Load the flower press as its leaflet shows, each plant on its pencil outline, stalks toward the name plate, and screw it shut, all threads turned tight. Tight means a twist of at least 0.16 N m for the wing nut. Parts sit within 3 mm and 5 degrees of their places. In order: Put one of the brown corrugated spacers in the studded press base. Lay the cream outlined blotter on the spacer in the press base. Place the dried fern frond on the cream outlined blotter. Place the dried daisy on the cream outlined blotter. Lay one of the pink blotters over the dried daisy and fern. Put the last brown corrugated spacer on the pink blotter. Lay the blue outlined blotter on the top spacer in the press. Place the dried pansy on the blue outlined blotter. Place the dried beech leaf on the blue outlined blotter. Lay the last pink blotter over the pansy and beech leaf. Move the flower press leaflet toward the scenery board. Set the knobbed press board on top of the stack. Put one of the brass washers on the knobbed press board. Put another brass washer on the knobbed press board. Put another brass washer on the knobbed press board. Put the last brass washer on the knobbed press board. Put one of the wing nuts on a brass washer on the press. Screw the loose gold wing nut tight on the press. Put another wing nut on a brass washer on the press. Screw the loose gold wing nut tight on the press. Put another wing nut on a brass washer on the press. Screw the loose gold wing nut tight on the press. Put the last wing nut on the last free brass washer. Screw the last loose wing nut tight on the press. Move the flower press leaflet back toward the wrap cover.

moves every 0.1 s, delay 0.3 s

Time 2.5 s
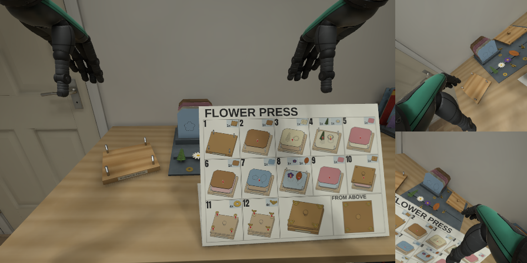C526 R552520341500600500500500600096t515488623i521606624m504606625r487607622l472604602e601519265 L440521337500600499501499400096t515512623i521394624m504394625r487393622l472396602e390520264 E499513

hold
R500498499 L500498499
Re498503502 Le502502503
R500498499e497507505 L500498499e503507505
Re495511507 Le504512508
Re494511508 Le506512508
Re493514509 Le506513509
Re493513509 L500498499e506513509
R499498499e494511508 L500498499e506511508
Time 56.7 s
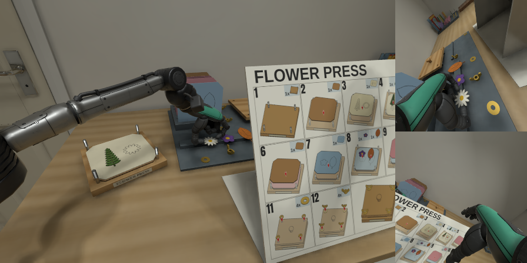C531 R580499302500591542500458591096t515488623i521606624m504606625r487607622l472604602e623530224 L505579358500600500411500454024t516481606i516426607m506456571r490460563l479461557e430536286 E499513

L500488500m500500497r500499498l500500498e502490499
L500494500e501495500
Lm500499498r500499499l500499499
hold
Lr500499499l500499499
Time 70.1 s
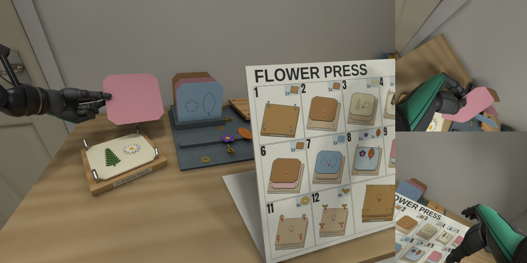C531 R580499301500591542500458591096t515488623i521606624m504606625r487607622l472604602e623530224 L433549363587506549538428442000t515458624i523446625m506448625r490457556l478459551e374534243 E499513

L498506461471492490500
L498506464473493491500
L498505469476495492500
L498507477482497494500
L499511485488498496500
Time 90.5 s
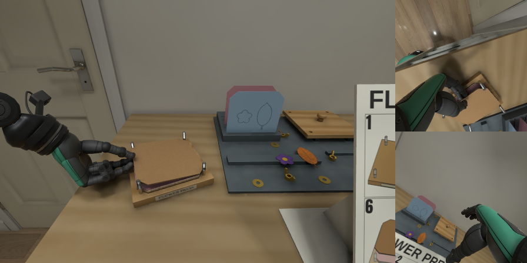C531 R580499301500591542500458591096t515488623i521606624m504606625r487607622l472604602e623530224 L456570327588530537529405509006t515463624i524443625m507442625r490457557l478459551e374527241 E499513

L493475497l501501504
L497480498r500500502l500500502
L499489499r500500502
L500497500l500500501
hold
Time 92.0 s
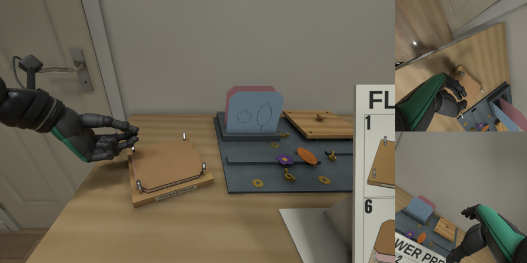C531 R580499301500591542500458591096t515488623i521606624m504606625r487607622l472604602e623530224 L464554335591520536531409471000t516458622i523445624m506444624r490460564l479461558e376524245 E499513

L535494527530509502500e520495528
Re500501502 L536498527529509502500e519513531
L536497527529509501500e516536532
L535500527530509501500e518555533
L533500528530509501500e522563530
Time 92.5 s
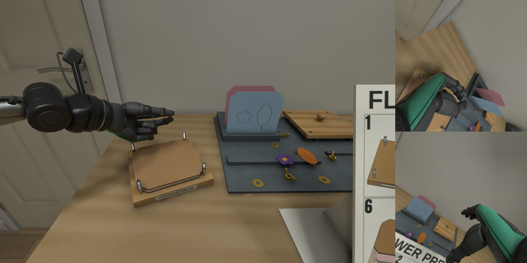C531 R580499301500591542500458591096t515488623i521606624m504606625r487607622l472604602e623530225 L481550348596507527526437426007t515464624i524442625m506442625r490460566l478461559e385522258 E499513

L532501528529508501500
L531504527527507501500
L531510522522505501500
L530516515515503500500
L525518508508501499500
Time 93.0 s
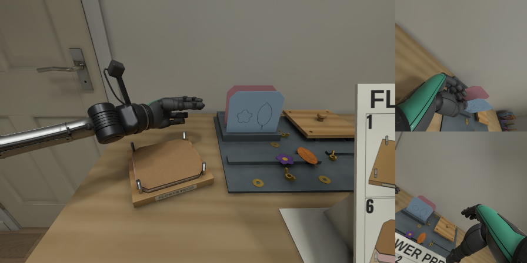C531 R580499301500591542500458591096t515488623i521606624m504606625r487607622l472604602e623530225 L500550361599501512512482402007t515464625i524442625m506442625r490460566l478461559e398546272 E499513

L518516504
L509509501
L503504500
hold
hold
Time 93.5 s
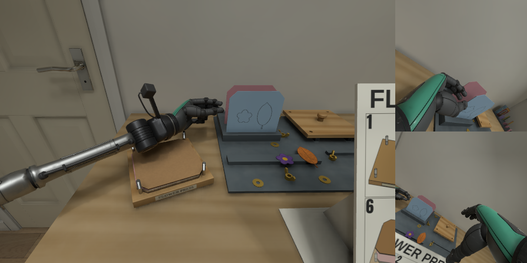C531 R580499301500591542500458591096t515488623i521606624m504606625r487607622l472604602e623530225 L512557366600500507507500400007t515464625i524442625m506442625r490460566l478461559e409559277 E499513

hold
L507504500
L515506501500498499500
L519506501
L516503501
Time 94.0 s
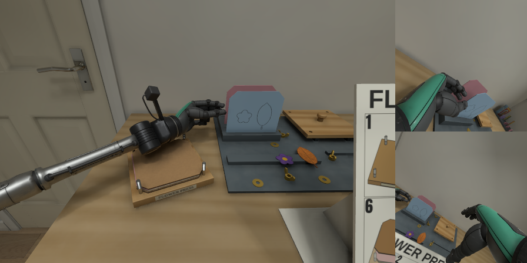C531 R580499301500591542500458591096t515488623i521606624m504606625r487607622l472604602e623530225 L513558366600500507507500400007t515464625i524442625m506442625r490460566l478461559e410559277 E499513

L509499500
hold
hold
hold
hold
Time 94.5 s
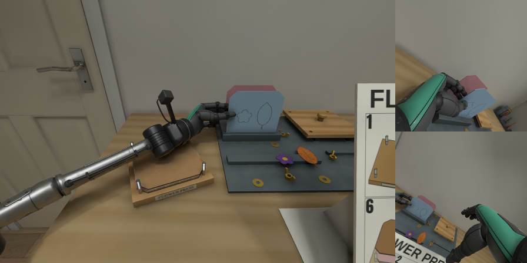C531 R580499301500591542500458591096t515488623i521606624m504606625r487607622l472604602e623530225 L520559366600500509509500400007t515464625i524442625m506442625r490460566l478461559e415564278 E499513

Lt500494500i500505500m500505500
hold
Lt500494500i500505500m500505500
Lt500498499i499501499m500500499
L500494500t501491496i498504498m500503498r500500499l501500499
L500483500t502484493i498507497m499506496r500500497l501500497
L497475500t503480492i498509497m499509496
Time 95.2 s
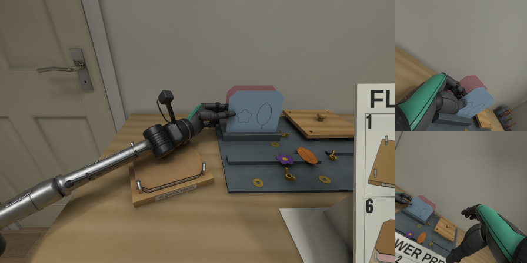C531 R580499301500591542500458591096t515488623i521606624m504606625r487607622l472604602e623530225 L520559366600499509509500400000t515460625i524446626m506446626r490460566l478461559e415564278 E499513

L490473499i498509496r500500497
L478478499r500500497l501500498
L463483499i498509496l501499498
L450488500t502482493r500500497l500500498
L444489499500501501500r500500497l500500498
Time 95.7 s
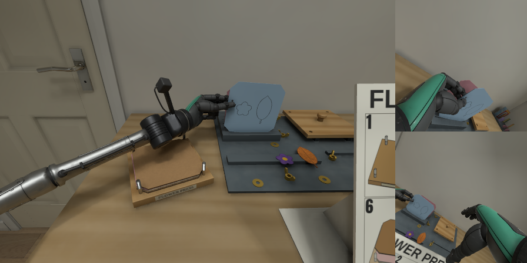C531 R580499301500591542500458591096t515488623i521606624m504606625r487607622l472604602e623530225 L517550366600499509509500400000t515458624i523446625m506447625r490460563l479461556e411557278 E499513

L442487498
L442487499r500499497l500499498
L449484502496497497500
L460476508490492492500
L474472512484488488500r499499499l500499499
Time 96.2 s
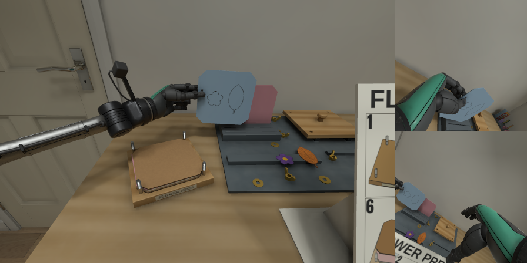C531 R580499301500591542500458591096t515488623i521606624m504606625r487607622l472604602e623530224 L492544366600500509509500400000t514458624i523446625m506447625r490460559l479461553e394540270 E499513

L484473514479485486500
L489479511476484486500e498500498
L489486506474485486500r500498499l500499499e497504497
L488496500472488487500e497500497
L488501494471490488500e496492495
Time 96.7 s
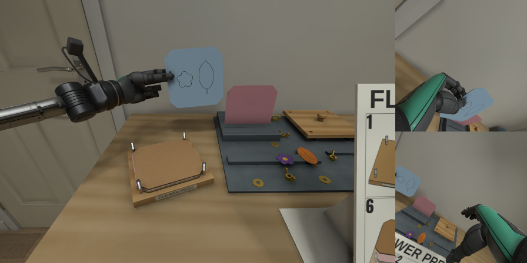C531 R580499301500591542500458591096t515488623i521606624m504606625r487607622l472604602e623530225 L476532371595488528524474407000t514458624i523446625m506447625r490459557l478459552e389534265 E499513

L489508487470492490500e494490492
L490513480469494491500e493491491
L490517472468497492500e490493487
L489524464467500493500
L488525457468503494500
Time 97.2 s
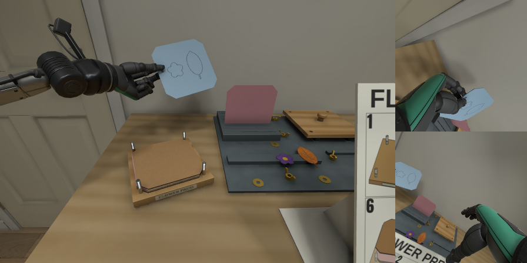C531 R580499301500591542500458591096t515488623i521606624m504606625r487607622l472604602e623530224 L469532370584490552530428437000t514458624i523446625m506447625r490457556l478458551e386532262 E499513

L488530450469505496500
L488528449473507498500
L488525454477508500500
L489520461482507500500
L490519466486507501500
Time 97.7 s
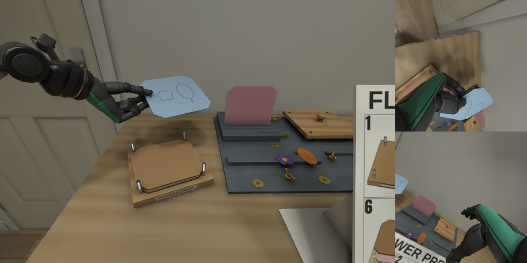C531 R580499302500591542500458591096t515488623i521606624m504606625r487607622l472604602e623530224 L464545350585510552521404484000t514458624i523446625m506447625r490457556l478458551e379533253 E499513

L492518473490506501500
L494519483494504501500e494502489
L497516492496502500500
L499509497
hold
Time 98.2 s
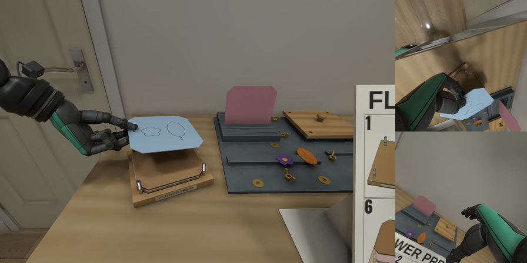C531 R580499302500591542500458591096t515488623i521606624m504606625r487607622l472604602e623530225 L459556331590522538521403508000t514458624i523446625m506447625r490457556l478458551e375535246 E499513

hold
Lt501483493
L500501501
L502507501502499501500
L504513501503497501500
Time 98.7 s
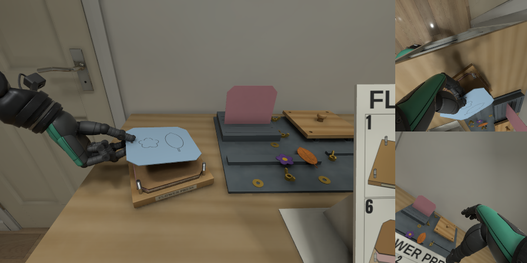C531 R580499301500591542500458591096t515488623i521606624m504606625r487607622l472604602e623530225 L458559330590523537521403510000t514458624i523446625m506447625r490457556l478458551e375535245 E499513

L504517500
L502517500
L501517500
L500515501
L500510500
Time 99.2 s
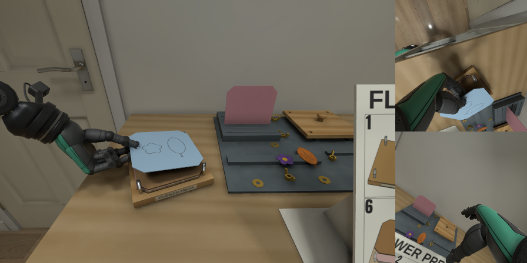C531 R580499301500591542500458591096t515488623i521606624m504606625r487607622l472604602e623530225 L460565330589523540522403508000t514458624i523446625m506446625r490457556l478458551e374537245 E499513

L500503500501499500500
hold
hold
hold
Lt501491497i499505499m500504498
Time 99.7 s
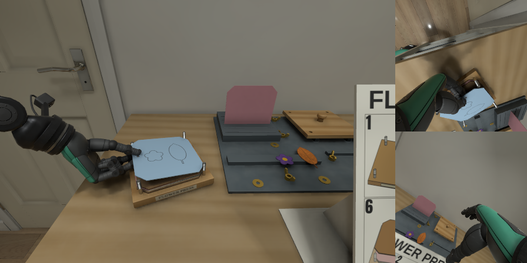C531 R580499301500591542500458591096t515488623i521606624m504606625r487607622l472604602e623530225 L460569331589523541522403507000t514458624i523446625m506447625r490457556l478458551e374538244 E499513

Lt500499500i500500501m500500501
Lt500501500i500499500m500499500
Lt500501500i500498500m500498500
Lt500501499i500497499m500497499
Lt500502499i500497499m500496500
Lm500495500
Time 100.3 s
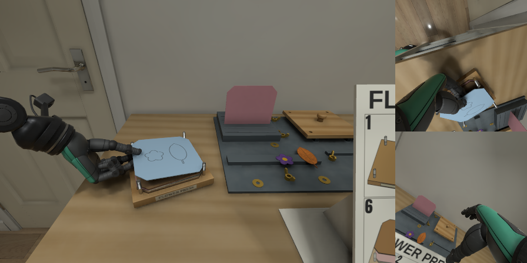C531 R580499301500591542500458591096t515488623i521606624m504606625r487607622l472604602e623530225 L460569331589523541522403507000t514460625i523445626m506447625r490457556l478458551e374538244 E499513

Lt500502500i500499500m500494501
L498501499t500501500
L495502498i500501500m500493502
L492503497i500501500m500493503
L491503496
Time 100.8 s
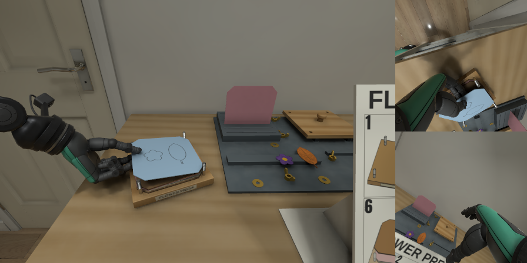C531 R580499301500591542500458591096t515488623i521606624m504606625r487607622l472604602e623530225 L460569331589523541522403507004t514463624i523442625m505446623r490457556l478458551e374538244 E499513

L490501496t500499500
L489498495
L488492495m500499500
L487483495t500501500m500503499r500501501l500501501
L489477495t501502500i500499500r500500503l500500503
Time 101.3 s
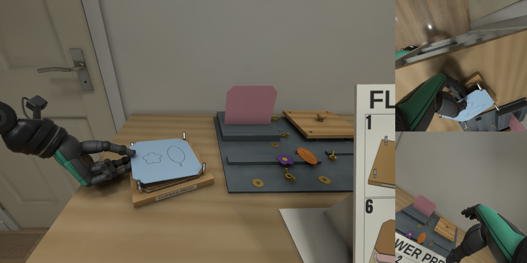C531 R580499301500591542500458591096t515488623i521606624m504606625r487607622l472604602e623530225 L456570329588523541522403507007t514463624i523443625m505439626r490457556l478458551e372539240 E499513

L492474497m501503500r500501504l500501504
L497480498t501502501m501501500r500502507l501502506
L499489500r500501504l501502503
Lr500499503l500500503
Lr500500502l500500502
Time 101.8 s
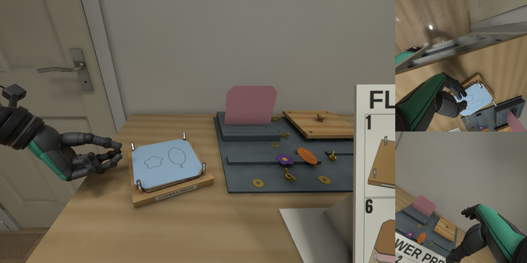C531 R580499301500591542500458591096t515488623i521606624m504606625r487607622l472604602e623530225 L450561327588523541522403507007t515464624i523442625m506442625r490458559l478459554e371537237 E499513

Lr500500502
B500500499
Lr500501501l501500501 B499500489
Lr500501501 B497500472
Ll501501501 B495501454
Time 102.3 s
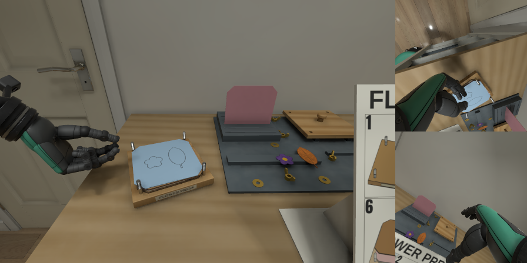C531 R580499301500591542500458591096t515488623i521606624m504606625r487607622l472604602e623530225 L450559327589523541522403507008t515465625i523442625m506442625r490459564l478460558e371537237 E499513

Lr500500501 B494501443
Lr500500501 B494501441
B495500449
B497500465
L499500500
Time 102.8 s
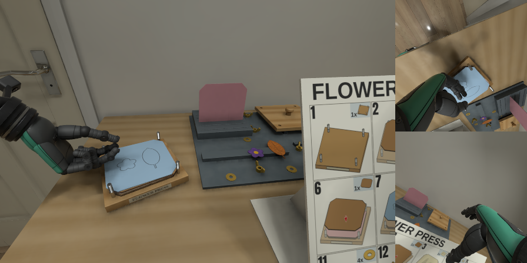C531 R580499301500591542500458591096t515488623i521606624m504606625r487607622l472604602e623530225 L450559327589523541522403507008t515465625i523442625m506442625r490460566l479461560e371537238 E499513

hold
hold
hold
hold
hold
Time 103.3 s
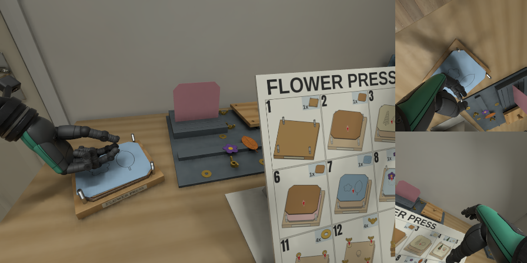C531 R580499301500591542500458591096t515488623i521606624m504606625r487607622l472604602e623530224 L450559327589523541522403507008t515465625i523442625m506442625r490460566l479461560e371537237 E499513

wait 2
Lt500502501i500496502m500501499
Lt499514502i499482504m499509490
Lt500531502i498467503m499517472
Lt500541498i495460498m499515461
Lt501535496i496469495m501504463
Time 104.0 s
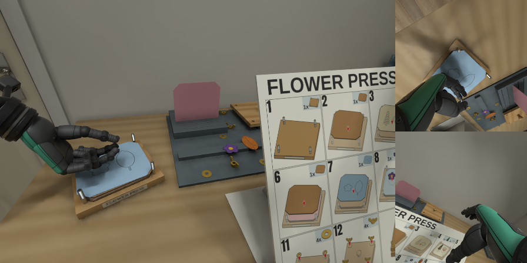C531 R580499301500591542500458591096t515488623i521606624m504606625r487607622l472604602e623530225 L450559327589523541522403507010t515466625i524440626m506443624r490460566l479461560e371537237 E499513

Li494484495m501499478
hold
Li497498499m500499496
hold
L501500500501501500500t500498501i499508502
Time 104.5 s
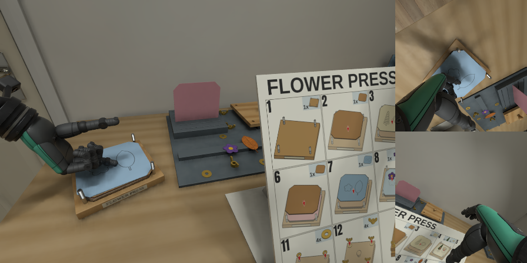C531 R580499301500591542500458591096t515488623i521606624m504606625r487607622l472604602e623530225 L450559327589523541522403507070t515511623i517396624m506457577r490460566l479461560e371537237 E499513

L505499502504505502500t500492501i499514501m500500499
L510497504507511504500t500489501i500515499
L516496508512517507500t500486501i500511494
L521495510515521508500i500510486
L524495511517524509500i501511484
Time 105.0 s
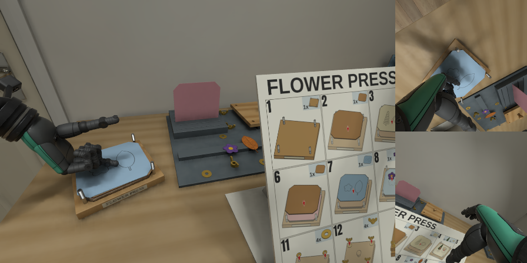C531 R580499301500591542500458591096t515488623i521606624m504606625r487607622l472604602e623530225 L452559327590523537523403503063t515509624i515406626m506456574r490460566l479461560e372537239 E499513

L525495511518525509500t500499497i500504491
L526495511519526509500t500496494i501503495
L526495511519526509500t500490486i500501498
L526496510519525510500t500489484e517495525
L527497510519525510500t500492491e518494524
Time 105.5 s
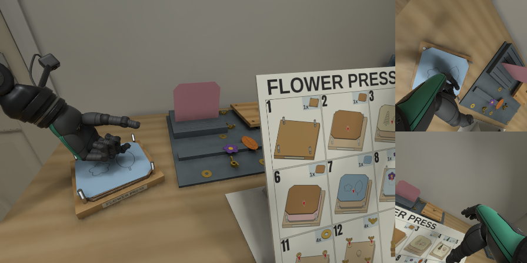C531 R580499301500591542500458591096t515488623i521606624m504606625r487607622l472604602e623530225 L463557331595530508531411466042t516496624i516421610m506456574r490460566l479461560e378537251 E499513

L528497510519525510500t500498503i501505499m500500498r500500498l500500499
L528497510519526509500t500500498i500500501m500501500r499500500l500499500
L527498510519526509500t499499499i500503500m500501500r500500499
L527499510518525510500t500494495i501505499m500500498r500500498l500499498
L528499509519525510500t500500497i500498500m500499501r500500501l500501500
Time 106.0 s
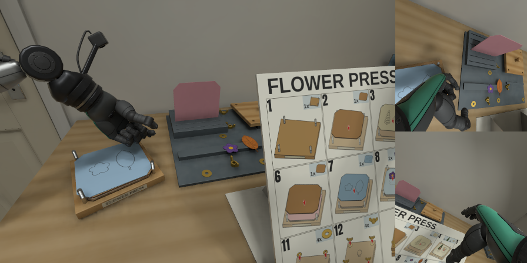C531 R580499301500591542500458591096t515488623i521606624m504606625r487607622l472604602e623530225 L476556335585548479520433429028t516484613i516425607m506456573r490460565l479461559e388535264 E499513

L529499509519525509500t501501497r500500501
L529500508519526509500m500500502l500500501e527495518
L528501508519525510500
L528501508519525510500
L528503507519525509500
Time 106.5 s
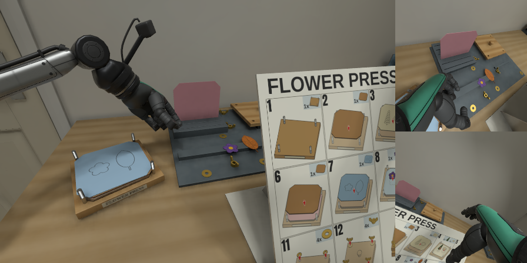C531 R580499301500591542500458591096t515488623i521606624m504606625r487607622l472604602e623530225 L489557340562569463490460409028t516483607i516424608m506456574r490460566l479461559e401534275 E499513

L529503507518526509500
L528504507519526510500
L529505506519526510500
L528505506519525509500e528496508
L528506505519525509500e528496507
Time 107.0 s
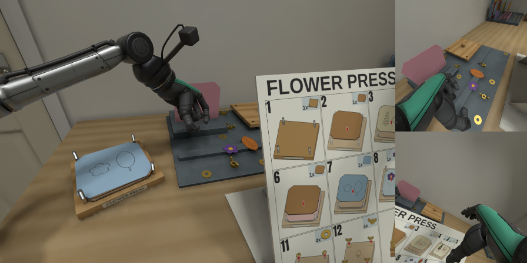C531 R580499302500591542500458591096t515488623i521606624m504606625r487607622l472604602e623530224 L502559344532589467453484413029t516483607i516423608m506456574r490460566l478460559e417533282 E499513

L527506506519525509500e528497506
L525508505517523508500
L520510504514519507500
L513515502509512504500
L507518501505506502500
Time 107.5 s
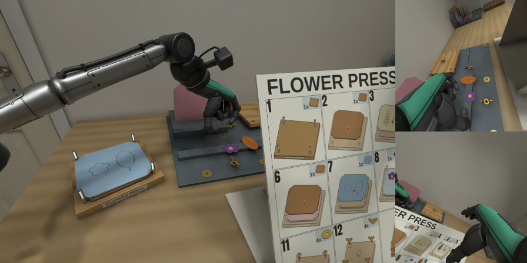C531 R580499301500591542500458591096t515488623i521606624m504606625r487607622l472604602e623530225 L515562348507599489421499439029t516483607i516423608m506456574r490460566l478460559e431531285 E499513

L502515500
hold
hold
hold
L499509500
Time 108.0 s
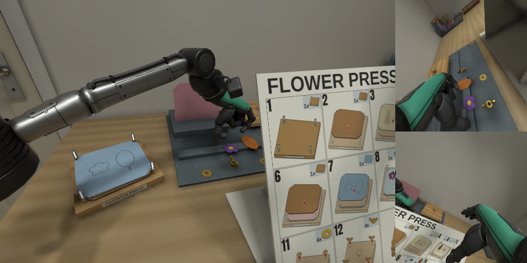C532 R580498301500591542500458591096t515488623i521606624m504606625r487607622l472604602e623530225 L520569349500600500412500452029t516483607i516423608m506456574r490460566l478460559e434534286 E499513

L499518501501501500500
L499522501
L500517500
L500513500
L500511500
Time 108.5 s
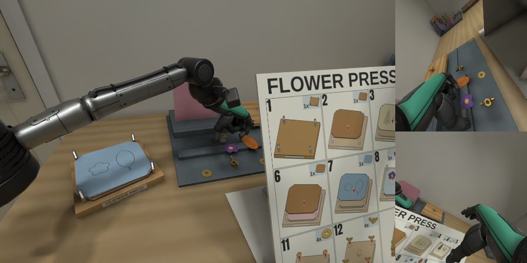C532 R580499301500591542500458591096t515488623i521606624m504606625r487607622l472604602e623530225 L519575349500600500412500452029t516483607i516423608m506456574r490460566l478460559e433537286 E499513

L500506500
hold
hold
Lt500498500i500503500
Lt500495500i500505500
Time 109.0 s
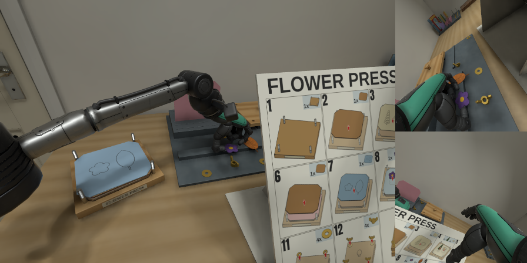C531 R580499301500591542500458591096t515488623i521606624m504606625r487607622l472604602e623530225 L519579349500600501412500452029t516483607i516423608m506456574r490460566l478460559e433539286 E499513

hold
Lt501496500i501505500
Li501505500
Lt501498500i501505500
Lt500502500i500501500
Lt499499499i500503499m500500498r500500498l501500499
Lt499498499m500500497r500500497l501500497
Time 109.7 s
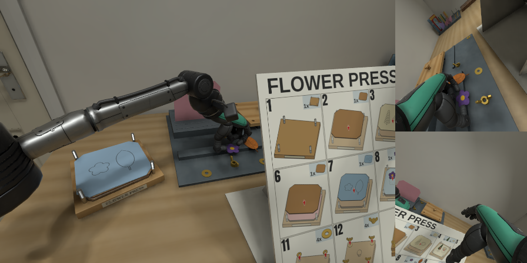C531 R580499301500591542500458591096t515488623i521606624m504606625r487607622l472604602e623530225 L519579349500600501412501452021t517479607i517429608m506456574r490460566l478460559e433539286 E499513

L499497500t500496499i501504499m500500497
L499493500m500500497r500500497e500493499
L500487500i501505499m500500497r500500497l500500498
L500483500t500498499i500504499m500500497l500500498
L500483499m500500497r500499498
L500484500l500499499
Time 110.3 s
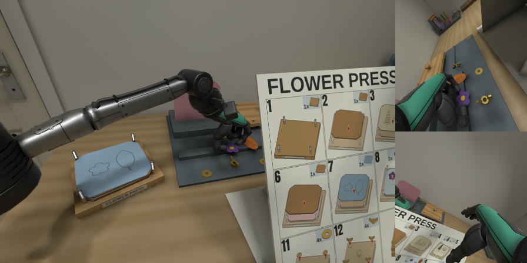C531 R580499302500591542500458591096t515488623i521606624m504606625r487607622l472604602e623530224 L519577349500600501412500452021t517479607i517429608m506456570r490460562l479460556e433538286 E499513

L501490500
L501495499
L500499499
hold
hold
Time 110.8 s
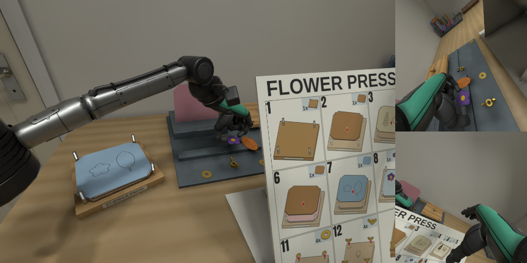C531 R580499302500591542500458591096t515488623i521606624m504606625r487607622l472604602e623531224 L519572349500600500412500453021t517479607i517429608m506456567r490459560l478459554e434536286 E499513

L488498497500499500500
L476495493500497500500
L461492490500495500500
L454491488500495500500e455495489
L449491487499495500500e453494485
L448491487499494500500
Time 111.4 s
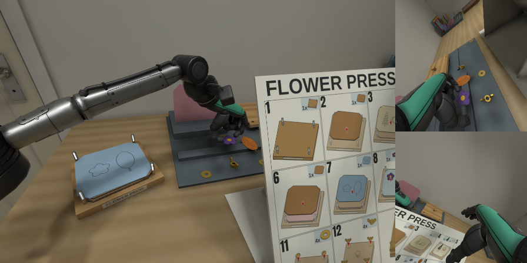C531 R580499302500591542500458591096t515488623i521606624m504606625r487607622l472604602e623530224 L513570348500600501413501450021t517479607i517429608m506456567r490459560l478459554e425535285 E499513

L447490486499493500500i501505498
L447490486500493501500t500497499m500499499r500499499l500500499
L447491486499493501500i501506498m500499498r500499498
L447492486499492501500l500500498e463497471
L447493486499492500500
